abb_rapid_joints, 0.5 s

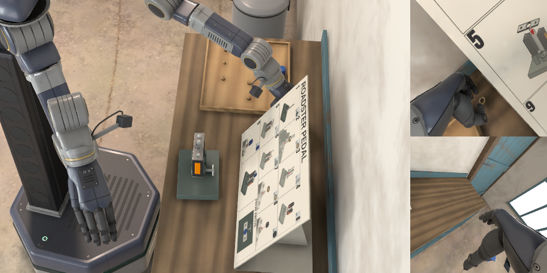R joints 41 33 9 118 -9 -114 -1, 341 -500 312, 0 0 -100, 57 -82 0, 96, tips 15 -12 123, 21 106 124, 4 106 125, -13 107 122, -28 104 102. L joints 1 40 -29 40 12 -40 20, 652 82 14, -1 -10 -100, -100 6 0, 14, tips 16 -25 105, 18 -63 106, 6 -43 73, -10 -40 65, -21 -39 59. Torso joints 670. Base. Camera 715 -1166 1524, -14 60 -79, 97 25 1
T_ROB_R: MoveAbsJ [40.6,33.4,9.3,118.2,-8.7,-113.9,-1.4], vmax, fine, tool0;
T_ROB_R: g_MoveTo 96.0;
T_ROB_R: Set_thumb [15.0,-12.0,123.1];
T_ROB_R: Set_index [21.1,105.6,124.2];
T_ROB_R: Set_middle [4.0,106.2,125.3];
T_ROB_R: Set_ring [-12.5,106.7,121.6];
T_ROB_R: Set_little [-28.1,104.4,102.2];
T_ROB_L: MoveAbsJ [0.7,39.7,-28.6,40.3,11.8,-40.2,19.8], vmax, fine, tool0;
T_ROB_L: g_MoveTo 13.6;
T_ROB_L: Set_thumb [16.3,-24.7,105.5];
T_ROB_L: Set_index [18.1,-63.2,105.6];
T_ROB_L: Set_middle [6.2,-43.3,72.8];
T_ROB_L: Set_ring [-9.9,-40.1,65.1];
T_ROB_L: Set_little [-21.4,-39.3,58.8];
Set_torso [670.1];
Set_base [0.0,0.0,0.0];

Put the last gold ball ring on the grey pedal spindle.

T_ROB_L: MoveAbsJ [0.1,39.7,-28.4,37.0,12.7,-36.3,18.7], vmax, fine, tool0;
T_ROB_L: g_MoveTo 15.8;
T_ROB_L: Set_thumb [17.3,-24.7,106.5];
T_ROB_L: Set_index [17.0,-67.9,107.6];
T_ROB_L: Set_middle [6.2,-43.2,74.6];
T_ROB_L: Set_ring [-9.9,-40.1,66.9];
T_ROB_L: Set_little [-21.4,-39.3,59.8];
